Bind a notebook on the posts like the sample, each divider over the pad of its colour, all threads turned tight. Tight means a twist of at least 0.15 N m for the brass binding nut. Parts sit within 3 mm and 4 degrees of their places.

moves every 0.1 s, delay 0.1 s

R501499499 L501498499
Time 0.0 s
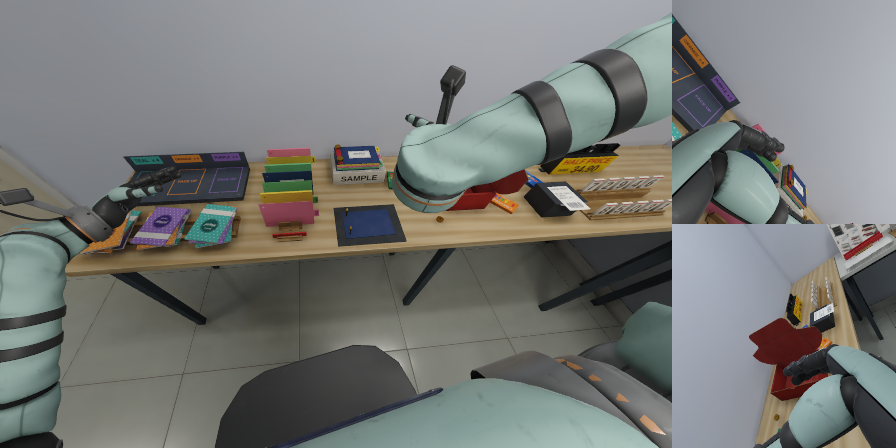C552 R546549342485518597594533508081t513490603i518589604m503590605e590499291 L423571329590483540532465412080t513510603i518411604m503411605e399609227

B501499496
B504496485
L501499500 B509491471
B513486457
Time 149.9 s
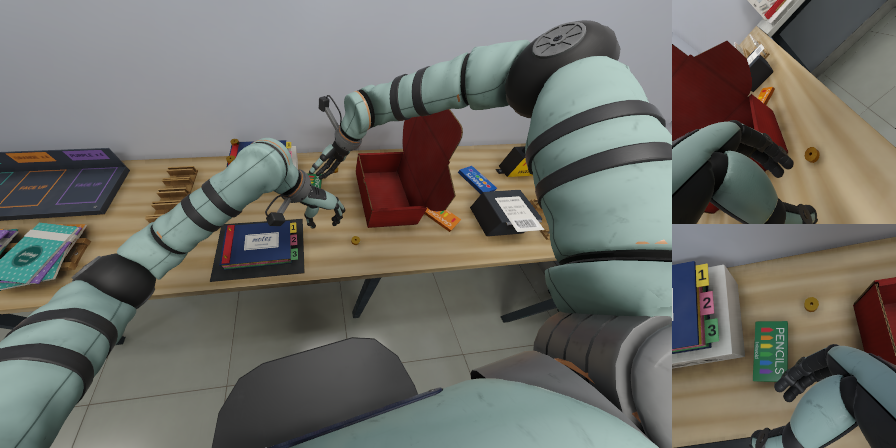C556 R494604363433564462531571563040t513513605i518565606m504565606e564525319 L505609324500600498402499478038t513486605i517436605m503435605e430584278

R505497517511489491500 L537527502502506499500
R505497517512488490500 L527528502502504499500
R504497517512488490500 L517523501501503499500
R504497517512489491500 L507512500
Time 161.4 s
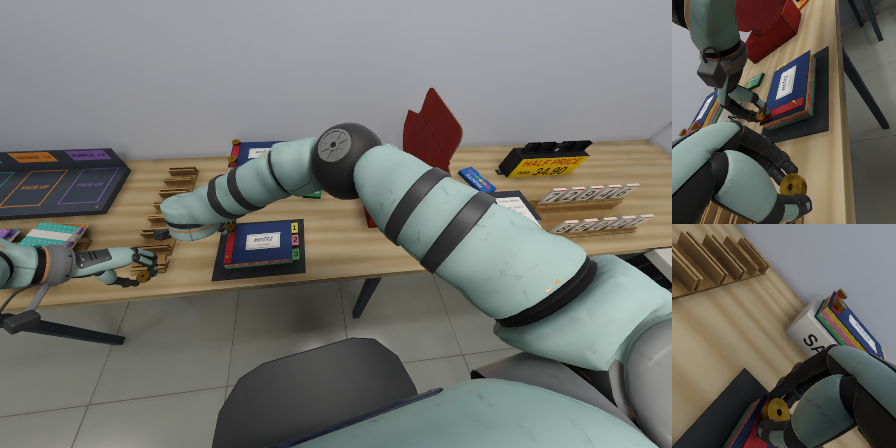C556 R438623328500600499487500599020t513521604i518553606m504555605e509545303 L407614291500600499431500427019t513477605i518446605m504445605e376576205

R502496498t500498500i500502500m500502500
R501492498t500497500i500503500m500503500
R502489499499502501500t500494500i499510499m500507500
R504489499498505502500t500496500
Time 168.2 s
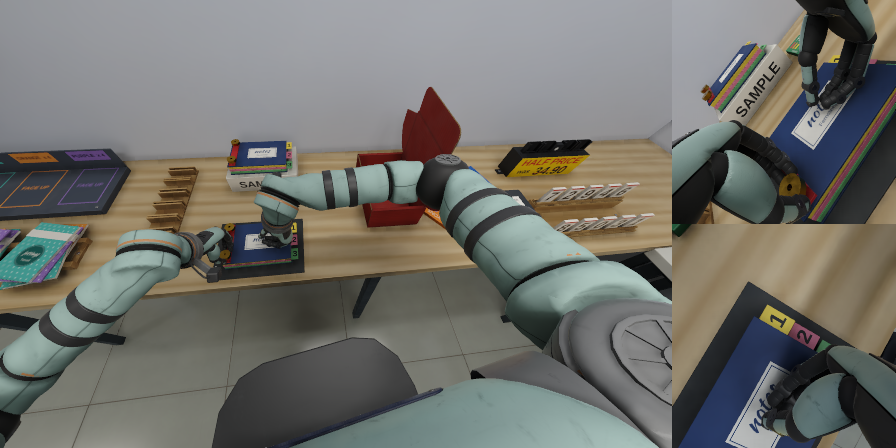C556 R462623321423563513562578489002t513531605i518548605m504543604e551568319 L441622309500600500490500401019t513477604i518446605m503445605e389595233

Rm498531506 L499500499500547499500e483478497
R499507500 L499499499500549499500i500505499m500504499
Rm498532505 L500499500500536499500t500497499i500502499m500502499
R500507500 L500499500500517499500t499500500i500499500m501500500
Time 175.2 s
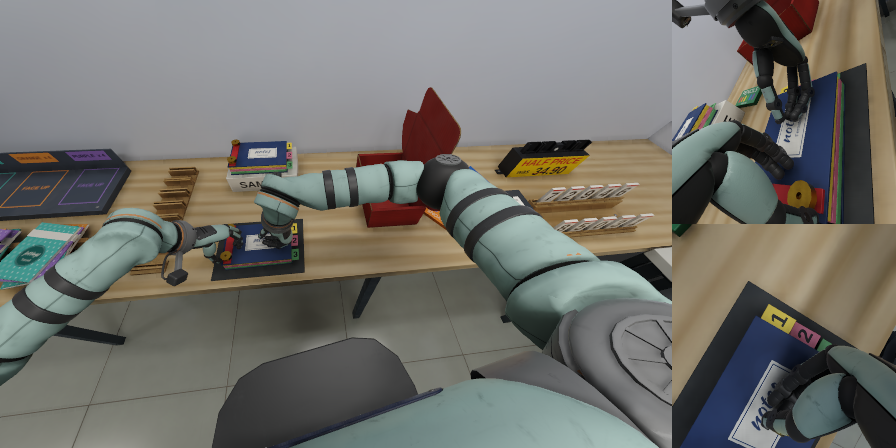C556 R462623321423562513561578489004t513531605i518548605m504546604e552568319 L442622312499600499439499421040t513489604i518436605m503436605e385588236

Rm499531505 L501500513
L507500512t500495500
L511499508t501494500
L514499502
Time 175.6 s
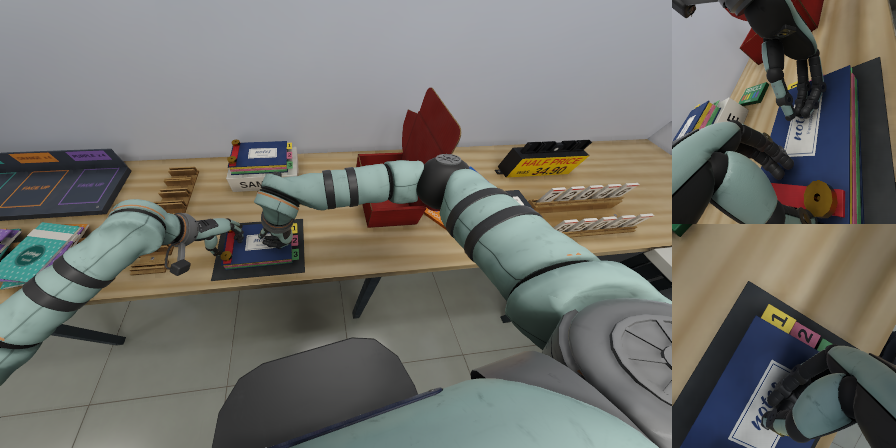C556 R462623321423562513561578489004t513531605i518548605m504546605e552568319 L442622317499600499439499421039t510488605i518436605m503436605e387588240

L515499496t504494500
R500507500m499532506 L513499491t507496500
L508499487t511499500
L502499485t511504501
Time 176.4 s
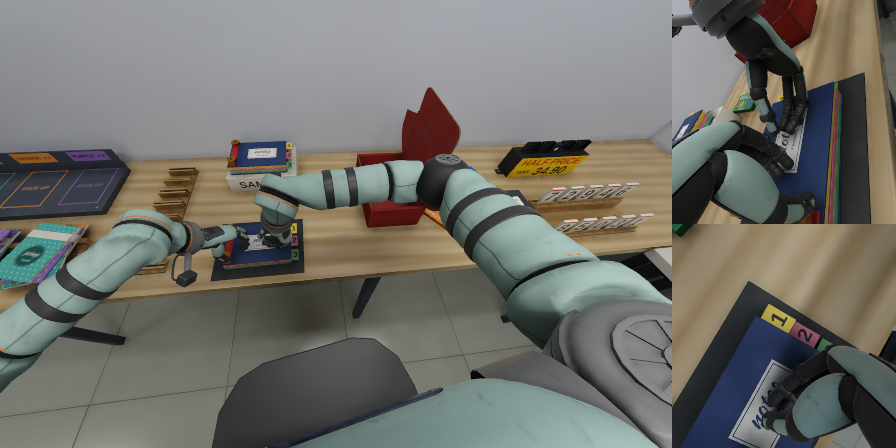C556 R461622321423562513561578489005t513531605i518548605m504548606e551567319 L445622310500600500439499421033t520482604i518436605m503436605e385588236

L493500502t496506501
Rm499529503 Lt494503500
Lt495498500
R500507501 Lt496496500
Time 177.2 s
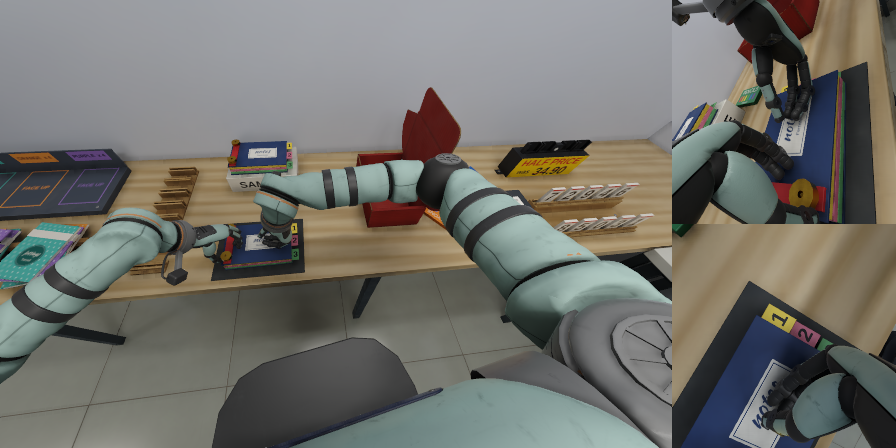C556 R461622321423562513561578489005t513531605i518548605m503548605e552567320 L441622313500600500439499421040t513489605i518436605m503436605e385587237

L507499512t500495499
Rm499528505 L512499508t501495500
L514499502t503495500
L514499497t504496500e506507503
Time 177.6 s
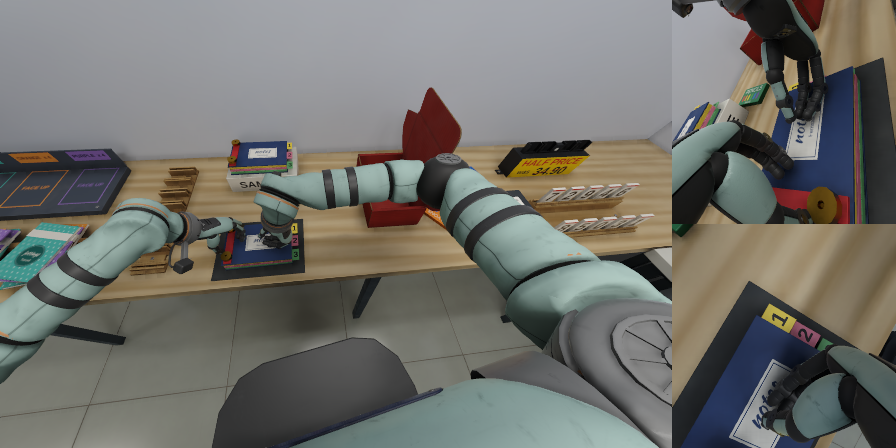C556 R462622321423562513561578489005t513531605i518548605m503548605e552567319 L444622317499600499438499421037t509486604i518436605m503436605e387588241

Rm499527505 L513499491t507496500
L509499487t511498501
L503499485t511504502
R500506500 L495500487t508508502
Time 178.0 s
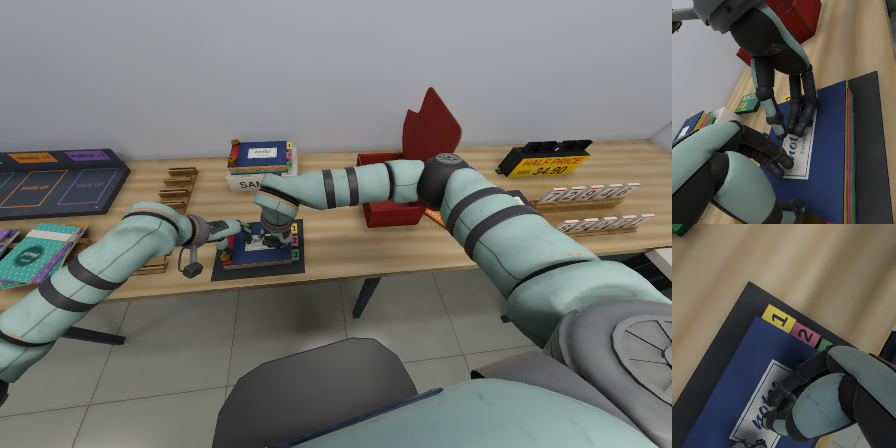C556 R461622321423562513561578489005t513531605i518548605m503548606e551567319 L448622313499600500438500421027t512476603i518436605m503436605e387589239

L489500491t504510501
Rm499526504 L487500497t500509501
R501508501 L488500502t497507500
Rm499525504 L494499502t495504500
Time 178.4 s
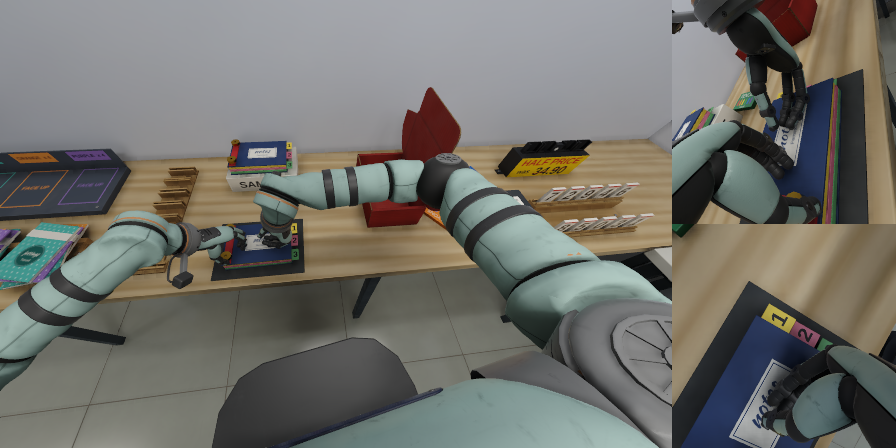C556 R461622321423562513561578489005t513531605i518548605m503548606e552567319 L443623311500600500439500421039t519488605i518436605m503436605e385588235

Lt495501500
Lt496498500
R500507500m499525504 Lt497497500
hold
Lt499499500i500501500m500501500
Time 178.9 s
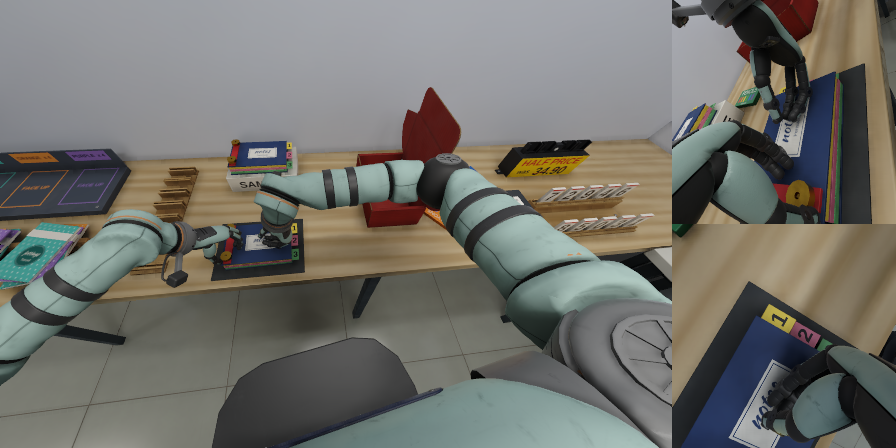C556 R461622321423562513561578489005t513531605i518548605m503548605e552567319 L442622311500600500439499421039t513488605i518436605m503436605e384588235

L498499498t499498499
L496499494500499500500t500490499i500505500m500503500
L496499494500486500500t501481496i500511498m500506499
L498500497500469500500t502473493i499517496m500509498e506513494
L501499499500460500500t500502500i500499500m500501500
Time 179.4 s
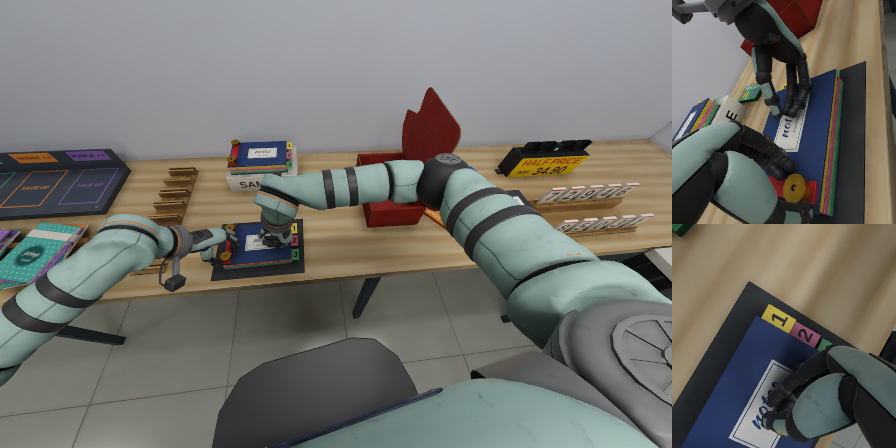C556 R462622321423562513561578489005t513531605i518548605m503548605e552567319 L440622309499600499452499412022t513477603i518443604m503440605e385590232

Rm499525505 L501499501500458500500t500506502e519523506
L501499502500457501500t501508502i500495501m500496501
L501499501500457501500t501504501i500498501m500500501
L501499500501470501500t500495500i500503500m500504500
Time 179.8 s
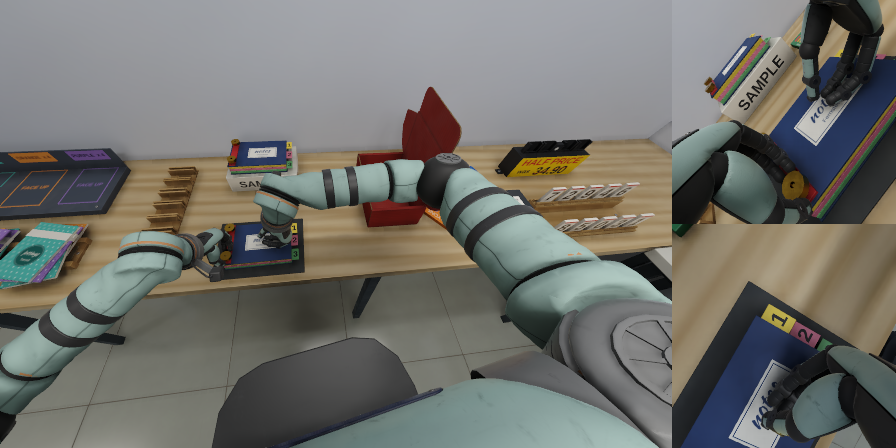C556 R461622321423562513561578489004t513531605i518548605m503547605e552567319 L440622309500600499514499401029t512482605i518440605m503440605e394600236

L501499500t500493500i500505500
L500499500500498501500i500505500m500505500
Lt500499500i500505500m500505500
L501500500499516500500i500505500
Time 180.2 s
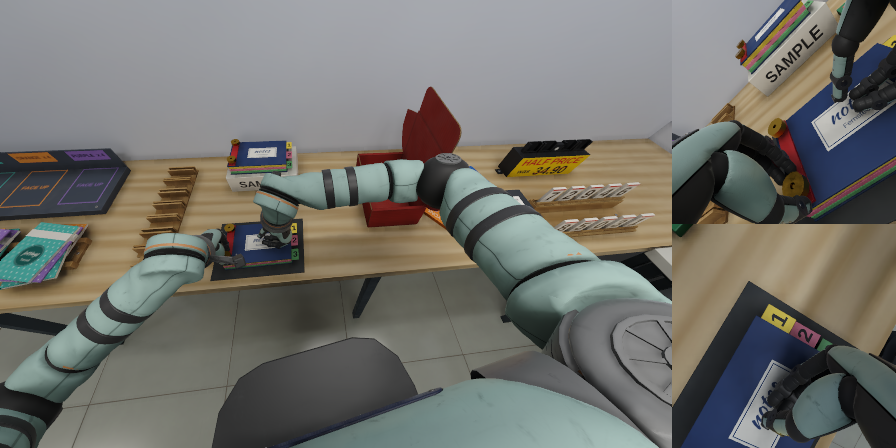C556 R461622321423562513561578489005t513531605i518548605m503547605e551567319 L440622309499600500532500405020t513478605i518444606m503445605e397602237

L501500500499539500500t500496499i500502500m500501500
L500499500500551499500t501486496i500508497m500503498
L500499499500554499500t502477492i499513495m501506497e474470489
L500499500500555499500t502473489i499517493m501508496
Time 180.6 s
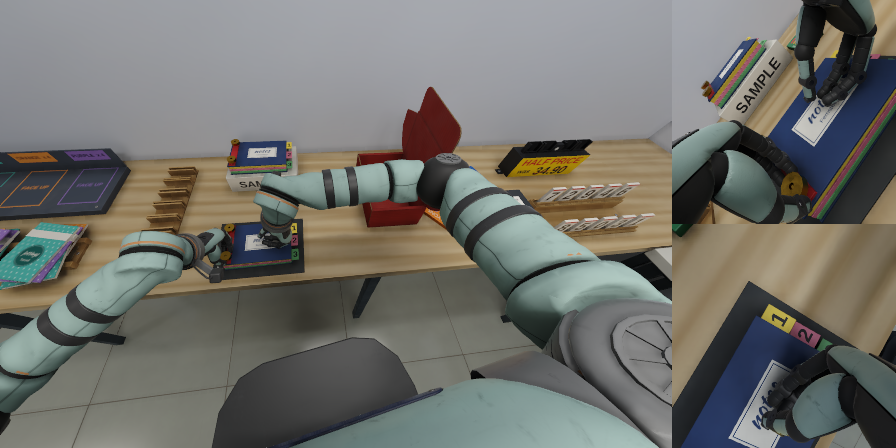C556 R462622321423562513561578489005t513531605i518548605m503547605e552567319 L441622308499600499475499403018t513476604i518445605m503446605e385589233

L500499500500555499500e490479509
L500498501500555499500t501475490
L500498501499554499500e505492527
L501498501499554499500
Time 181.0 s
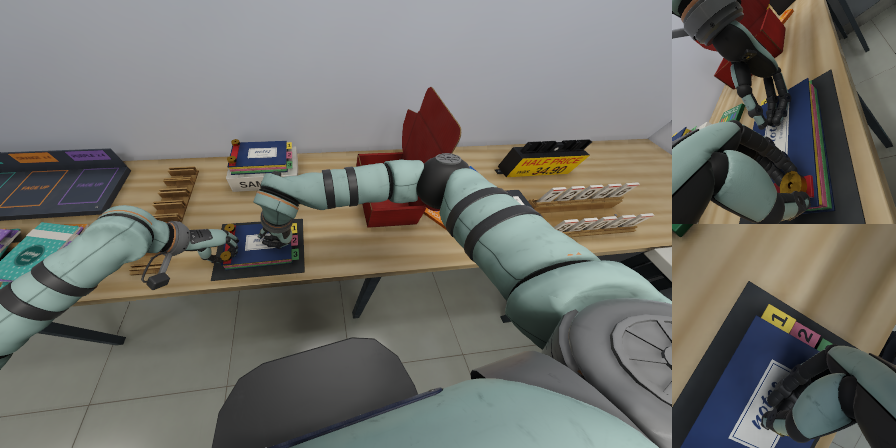C556 R462622321423562513561578489005t513531605i518548605m503547605e552567319 L440623308499600500411499454016t514475604i517445605m503446605e383583240

L501498500499555499500
R500508500 L501498500500555499500
L501498500500554500500
R500507500 L501498500500538500500
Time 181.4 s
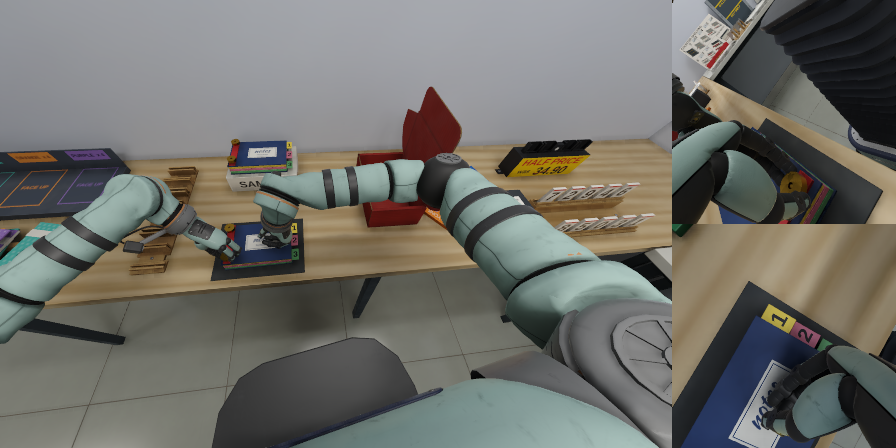C556 R462622321423562513561578489004t513531605i518548605m503547605e552567319 L440622308500600500406500534016t514475604i517446605m503446605e390578256

L501498500499517500500
R500507500
L501498500
Lt500478491i500515495
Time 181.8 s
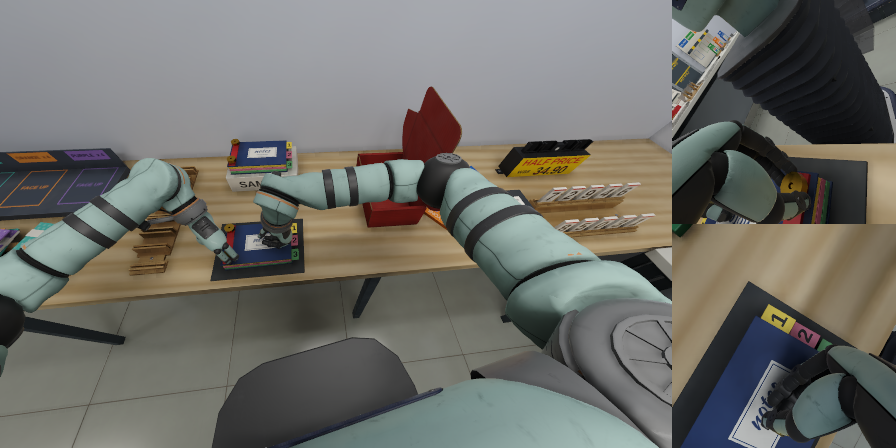C556 R462622321423562513561578489004t513531605i518548605m503547605e552567319 L440622308500600500417500556016t514475604i517446605m503446605e392577259

Lt500490497i500507498m500503499
L501499500500498500500t500501500i499500500m500499500
Rm500527505 L501499500500483500500i499499500
L501499500500462500500t500501500i499498500m500498500
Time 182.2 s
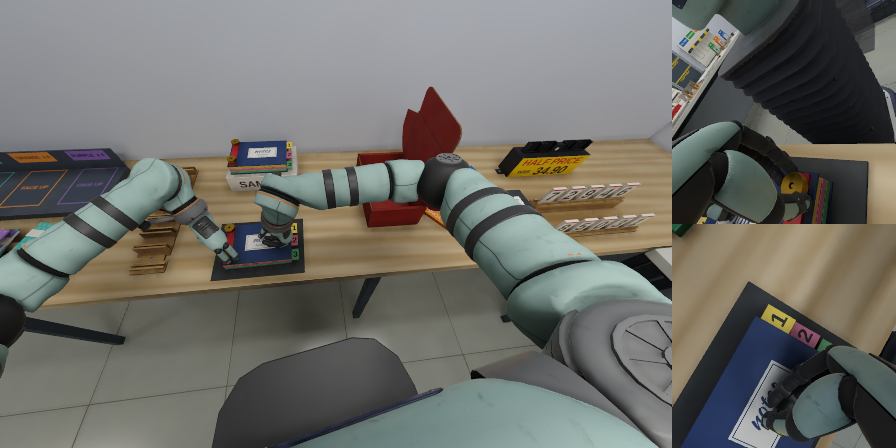C556 R462622321423562513561578489004t513531605i518548605m503547605e552567319 L441622308500600500412500547020t514478605i517444605m503445605e390578257

L501499500500450500500t500501500i500498500m500497500e483513463
L500499500500446500500t501502500i500496500m500496500
Rm499527505 L500500500501445500500t501503500i500497500
L501500500501446500500i500499500m500498500e488505467
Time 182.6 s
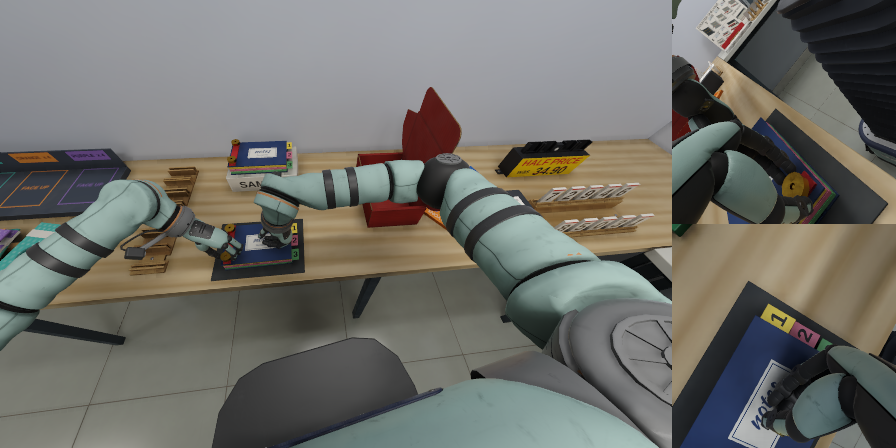C556 R462622321423562513561578489004t513531605i518548605m504547605e552567319 L441623309499600499405499469026t514480605i517441605m503442605e383582241

L501499500500446500500t499502500i500499500m500498500
L501499500500446500500e500511482
L501499500501446500500
Rm499528505 L501499501501445500500
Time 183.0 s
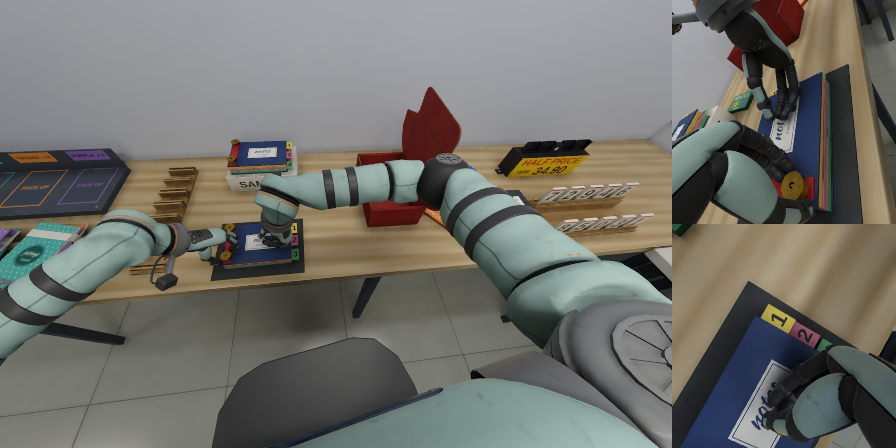C556 R462622321423562513561578489004t513531605i518548605m504547605e552567319 L441623308499600499449498414029t513482605i517440605m503440605e383586233

L501500501501446501500e525531510
L500500501500446501500t500498500i501501500
L500498501501462501500t500494500i501505500m500504500
hold
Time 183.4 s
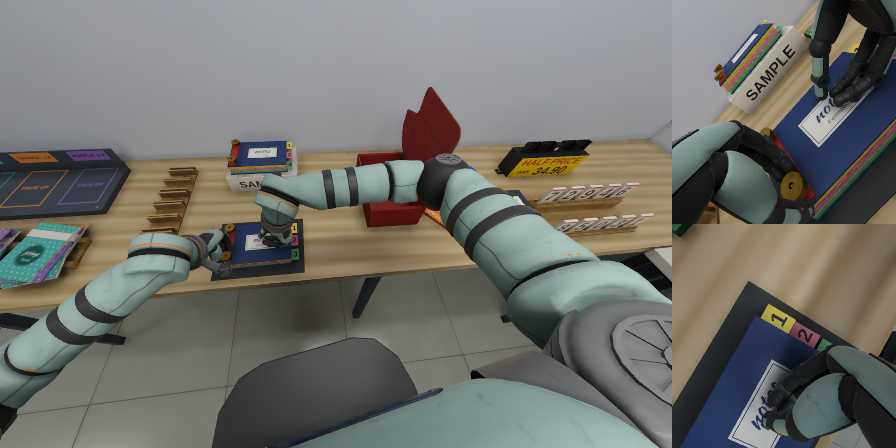C556 R461622321423562513561578489004t513531605i518548605m504547605e551567319 L441622309501600500526499404028t513481605i518440605m503440605e394598238

L500500500500497501500t499495500i500505500m500504500
L500500500499500501500t500501500i500505500m500504500
L500500500499516501500i500501500m500504500
L500500500499539500500m500504501
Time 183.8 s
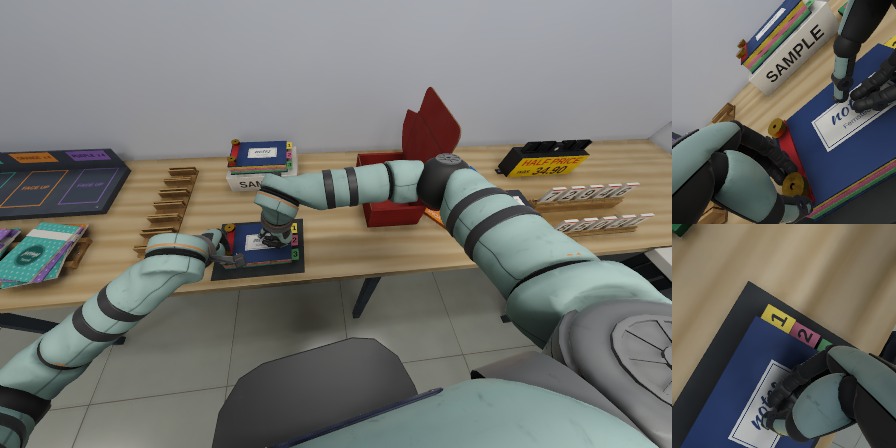C556 R461622321423562513561578489004t513531605i518548605m504547605e551567319 L441622309499600500529500404021t513479605i518445606m503445605e392597238

L500500499499552499500m500504500
Rm499529505 L500499499500555499500t500491498i499506498m500501499
L501499499500555499500t501481495i499513497m501504498e483474498
L501499500500554499500t502474490i499519493m501507496
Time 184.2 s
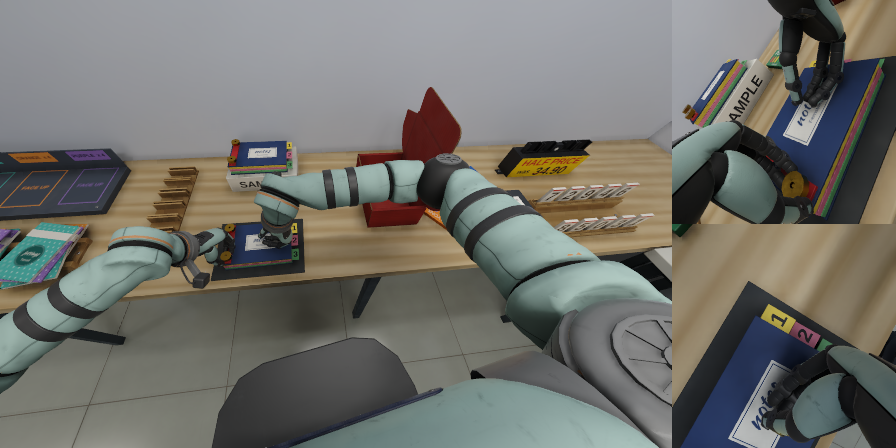C556 R462622321423562513561578489004t513531605i518548605m504547605e552567319 L441623309499600499455499411019t513477604i518445605m503447605e382584234

L500499500500554499500t502475490i499519493m501508496
L500499500499554499500m500509496e507494525
L501498501499555499500
L501498500500555499500t500476491i499519493
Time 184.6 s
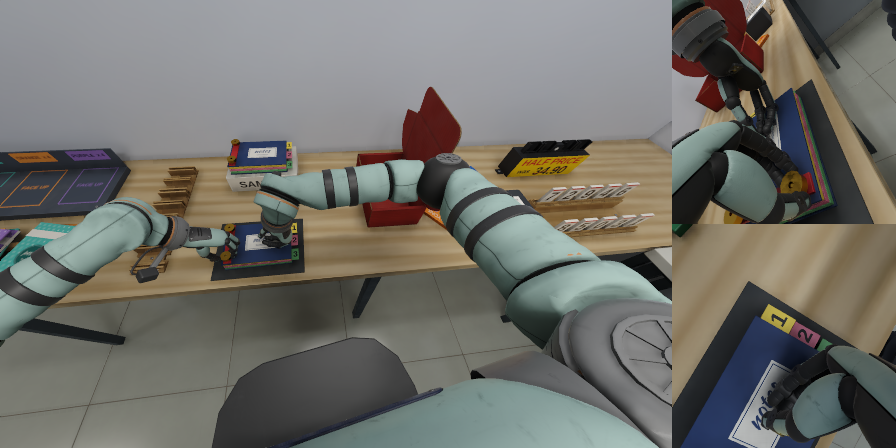C556 R462622321423562513561578489004t513531605i518548605m504547605e552567319 L440623308499600499404499473016t515475604i518446606m503447605e383579244

L501498500500554500500
Rm498529505 L501498500500554500500
L501498500500538500500
L501498500500515501500
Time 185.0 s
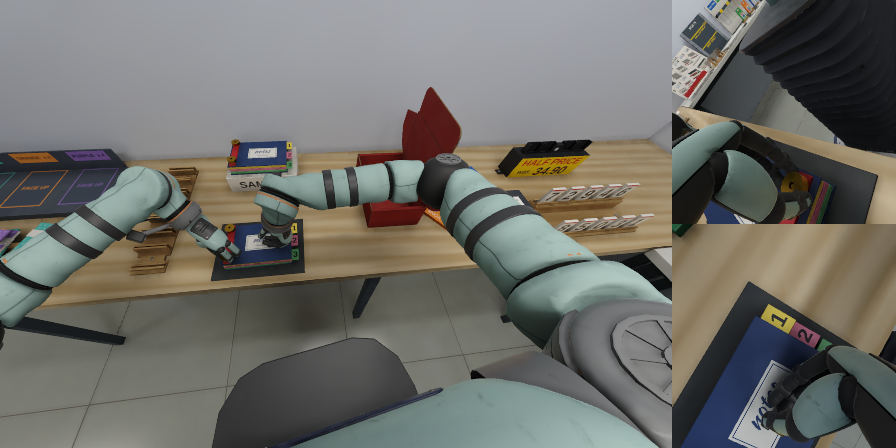C556 R462622321423562513561578489004t513531605i518548605m503547605e552567319 L441623308500600500414500550016t515476604i518446606m502448604e391576259

Rm499530505 L500498499500503501500t498475490m501507497
hold
Lt498478492i499517494m501506498
Lt499490497i499508498m501503499
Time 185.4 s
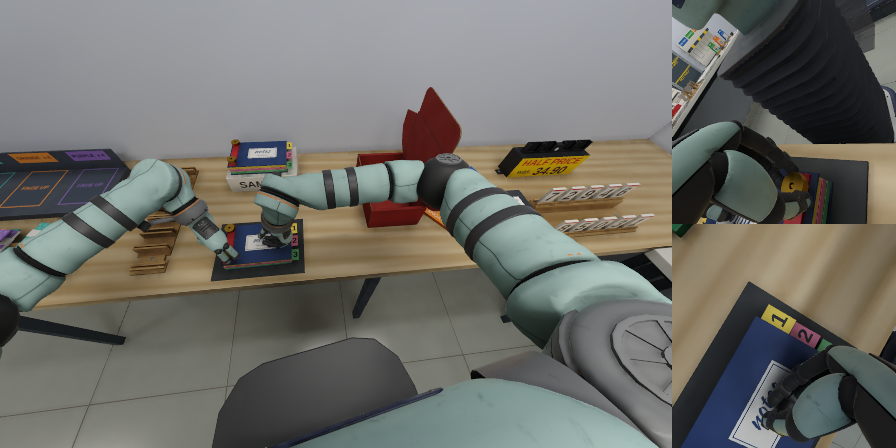C556 R462622321423562513561578489004t513531605i518548605m503547605e552567319 L441623308500600500417500556016t515476604i518446606m502448605e391576259

L501499500500499500500t501500500i499500500m500500499
L501499500500484500500t501501500i499499500m500499500
L501499500500463500500t500501500i500498500m500498500
L500499500500451500500t500501500i500498500m500498500
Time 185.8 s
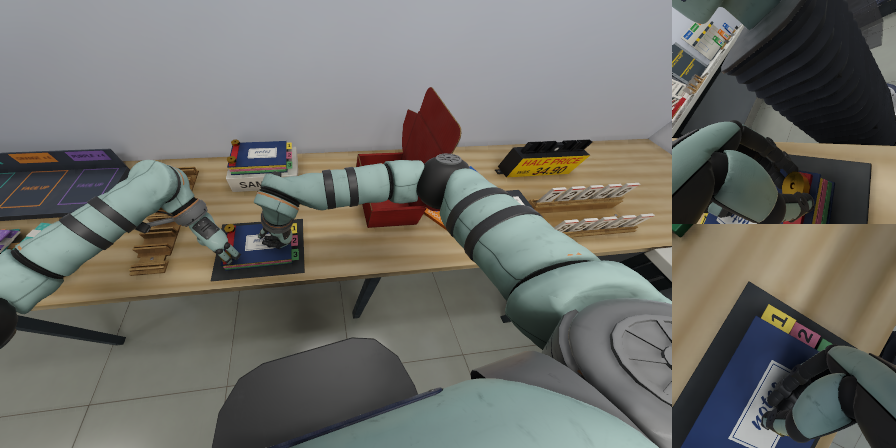C556 R461622321423562513561578489004t513531605i518548605m503547605e552567319 L441623308499600500408499539020t515478605i518445606m502447605e388577254

L499499500500449500500t500502500i500496500m500496500e482508463
L500499500500448500500t499504499i500495499m500495500
Rm499530504 L501500500501447500500t498503499i500497499m501495500
L501500500501448500500t498501500e492504474
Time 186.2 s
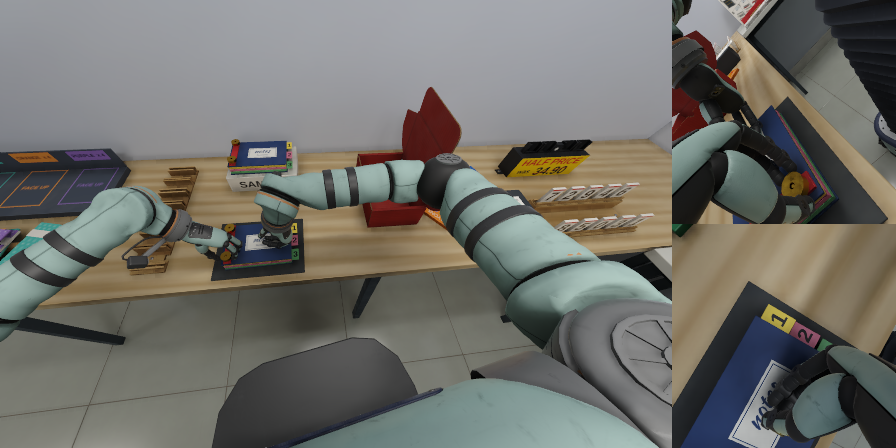C556 R462622321423562513561578489004t513531605i518548605m503547606e552567319 L441622308499600499407498462027t515481604i518441605m502443605e381579239

L501499500501448500500
L501499500501448500500e505516489
L501499501501449500500t499499500
L500499501501463500500t500494500i500504500m500504500
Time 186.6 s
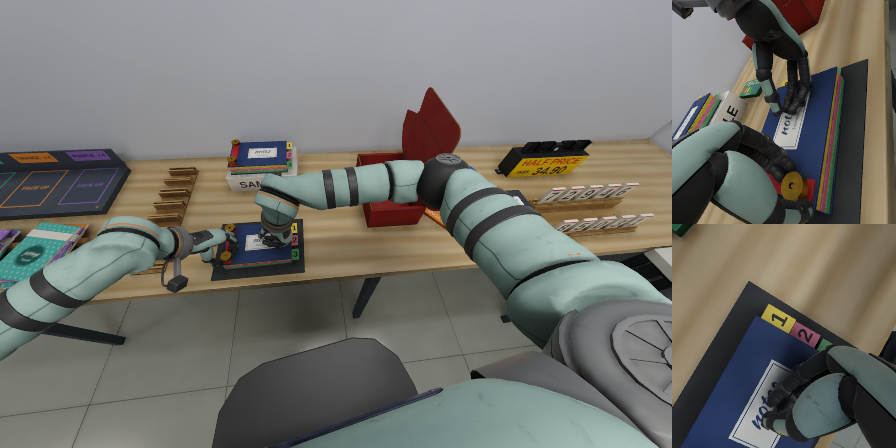C556 R462622321423562513561578489004t513531605i518548605m503547605e552567319 L441623308499600499462499408029t513481605i518440605m503440605e382585234

hold
L500500500500497501500t500495500
Lt500501500i500504500m500504500
L500499501500500500500m500504501
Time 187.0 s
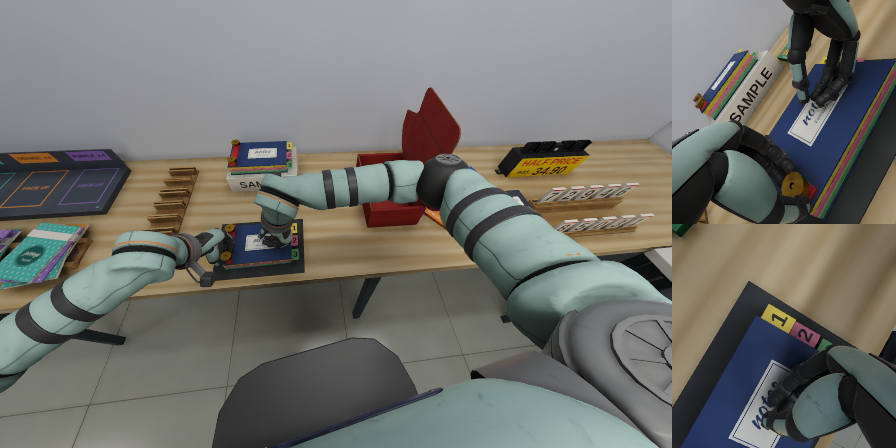C556 R461622321423562513561578489004t513531605i518548605m504547605e552567319 L441623309499600500485500401021t513478605i518443605m503444605e384587235

Li499499500
L500500500500507500500t500492498i499503499m500500499
L500500500500515500500t501482495i499509497m500503498
L500499500500517500500t501480494i500512496m500505497
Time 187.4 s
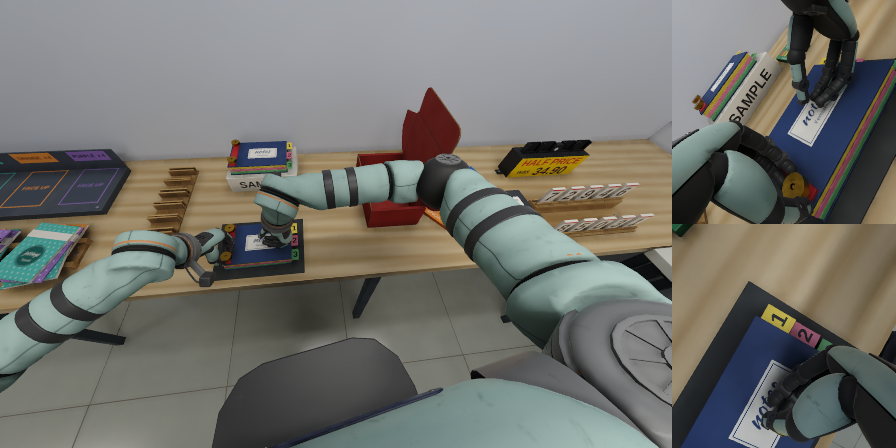C556 R461622321423562513561578489004t513531605i518548605m503547605e551567319 L440623309500600500477500403020t513478604i517444605m503446605e382585234

L501499500500516500500
L501499501500514500500t501482494i500513496
L501498501500511500500t500482494
L500499501499510500500t500479492i499513495m501505498
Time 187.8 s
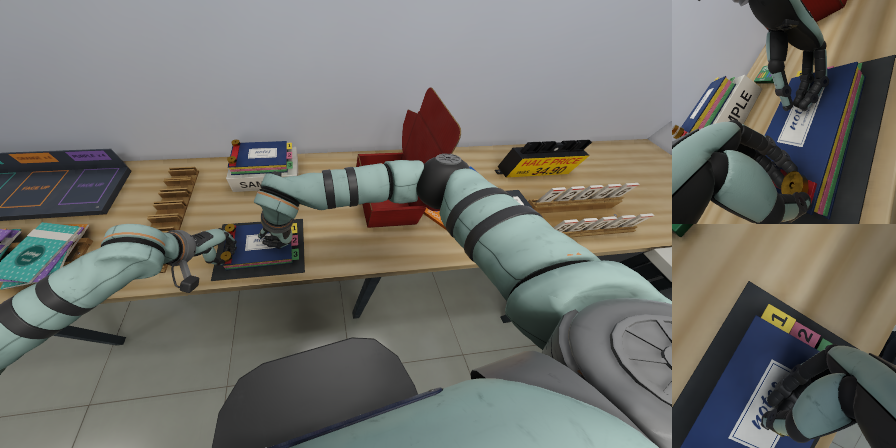C556 R462622321423562513561578489004t513531605i518548605m504547605e552567319 L441623309499600500455500410017t515476604i519446605m503447604e381582234

L500499500499509500500t500476491i498515495m501506498
Rm499529505 L501499500500509500500
L501499501500509500500t499477491
L501498501500509500500t498477491i500516494
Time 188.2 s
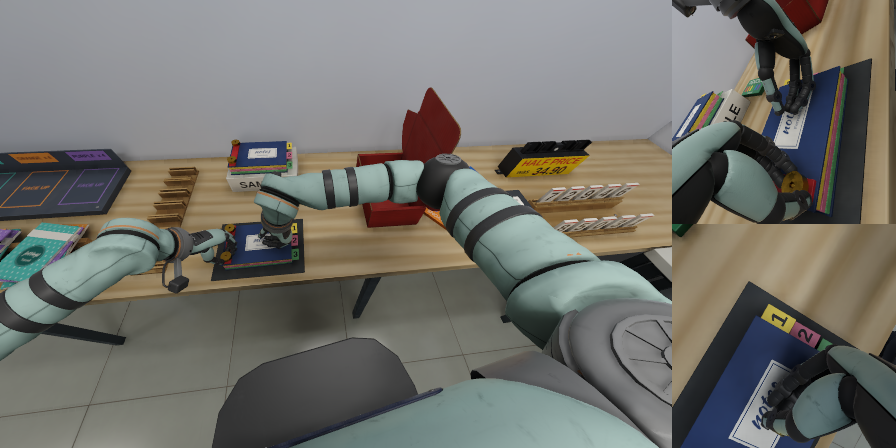C556 R462622321423562513561578489004t513531605i518548605m504547605e552567319 L441623309499600500443500418016t516475604i517445605m503448604e380580235

L501499501500509500500
L501499501500509500500
L501499500500509500500
L501499500500509500500
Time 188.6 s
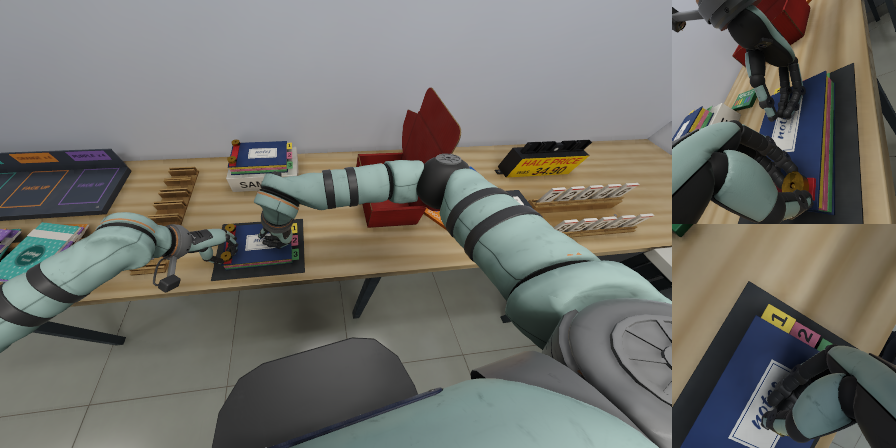C556 R462622321423562513561578489004t513531605i518548605m504547605e552567319 L441623309499600500433500426016t516476604i519446605m503448604e380579235

L501499501500510500500
L501499500499510500500
L501499500499509500500t497476491
L501499501500509500500
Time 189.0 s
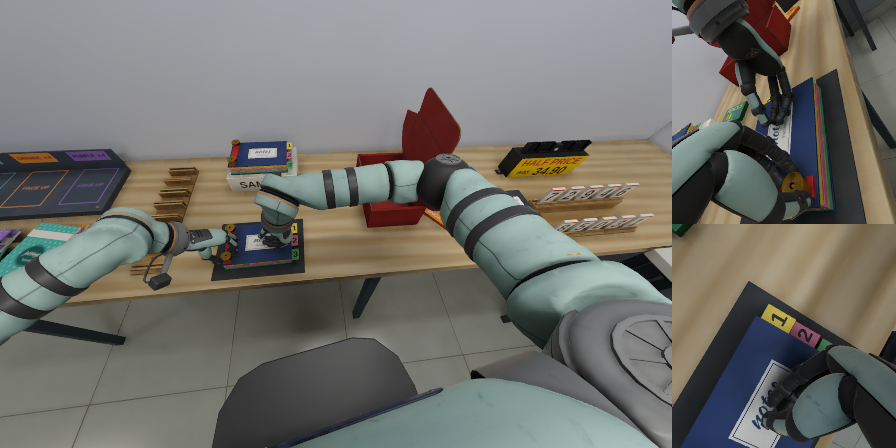C556 R462622321423562513561578489004t513531605i518548605m504547605e552567319 L441623309500600500423499437016t516475604i519446605m503448605e380578237

L501499500500509500500
L501499500500509500500
L501499501500509500500
L501499501500509500500t497477491
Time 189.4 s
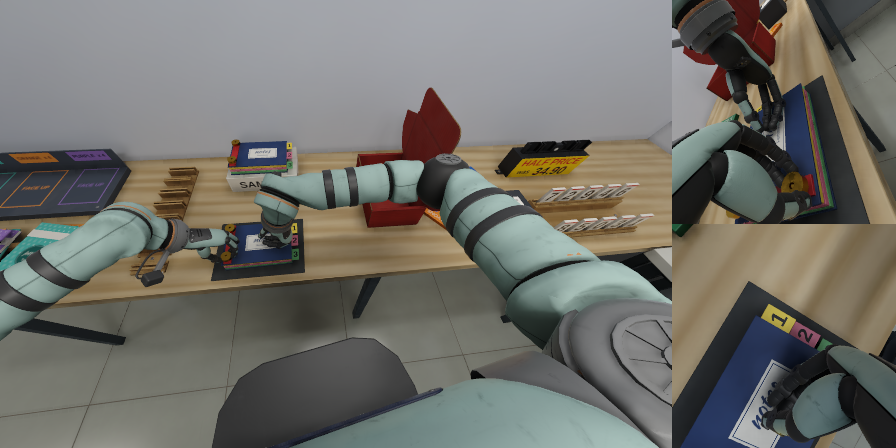C556 R462622321423562513561578489004t513531605i518548605m504547605e552567319 L441623309500600500415500448016t515475604i519446605m503447605e380577238

Rm498529505 L501499500500510500500
L501499500500510500500
L501499501500509500500
L501499501500509500500
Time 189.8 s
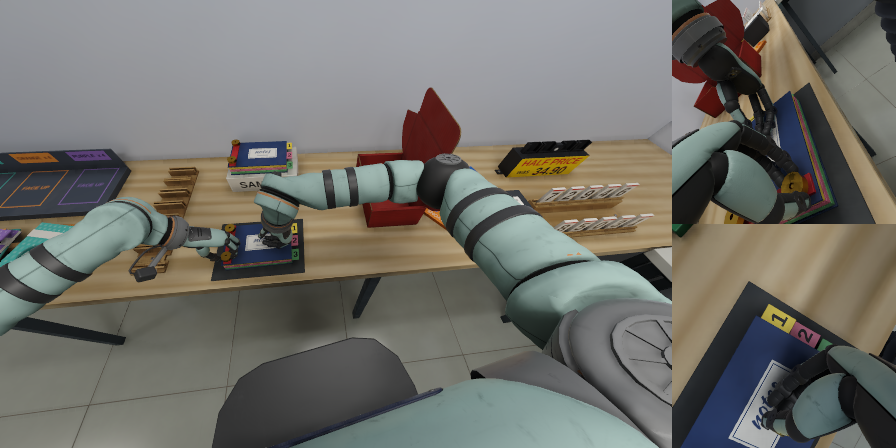C556 R462622321423562513561578489005t513531605i518548605m503548606e552567319 L441623308500600500408500460016t514476604i519446605m503447605e381577240

L501499501500509500500
L501499501499509500500
Rm499528504 L501499501499509500500
L501499500500507501500
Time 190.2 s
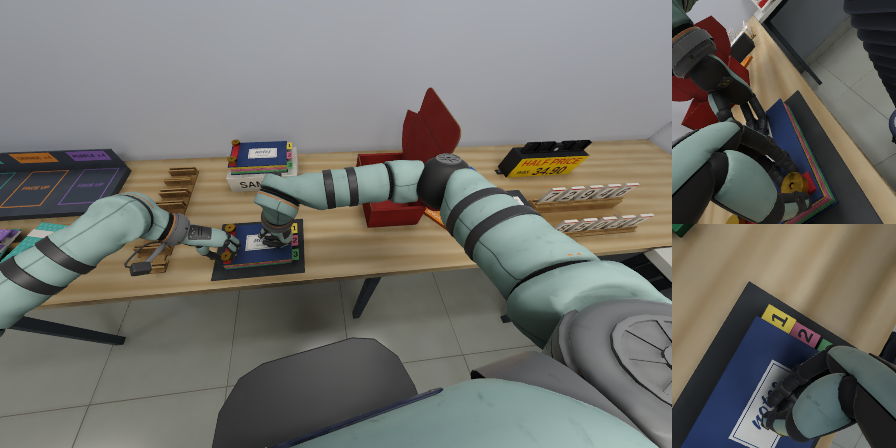C556 R462622321423562513561578489005t513531605i518548605m503548606e552567319 L441623309500600500403500475016t514476604i519446605m503447605e382577243

hold
hold
Lt498484495i499510497m501504499
L501499501500496500500t499496499i500502499m500501499
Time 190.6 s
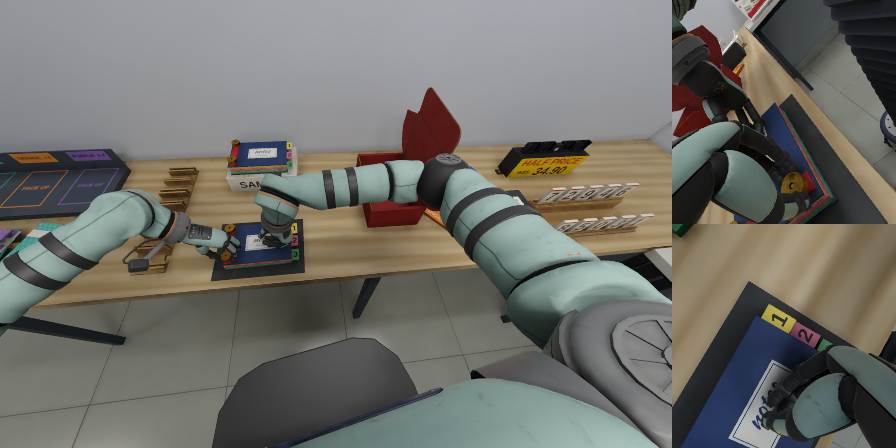C556 R462622321423562513561578489004t513531605i518548605m503547605e552567319 L441623308499600500403499477016t514476604i519446605m503447605e382577243

L501499501500478500500t500501500i500499500m500499500
L501499500500459500500t500501500i500498500m500498500e492502480
L500499500500451500500t500501500i500498500m500498500
L500500500500449500500t501501500i500498500m500498500e500510486
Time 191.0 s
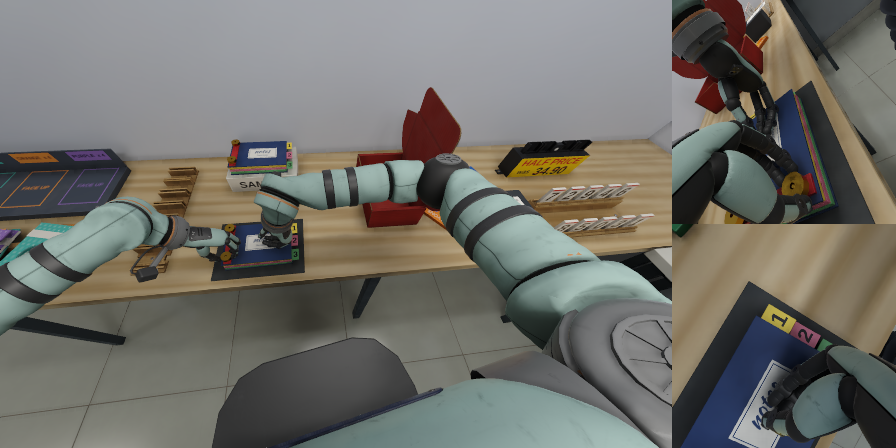C556 R462622321423562513561578489004t513531605i518548605m503547605e552567319 L441622308499600499421499439021t513478605i519444605m503445605e379577236

L501499501500449500500t500503500i500496500m500496500
L501498501501452500500t499496500i498501501m500499501
L500499501501470501500t499494500i498503500
Lt499494500i499504500m501500500
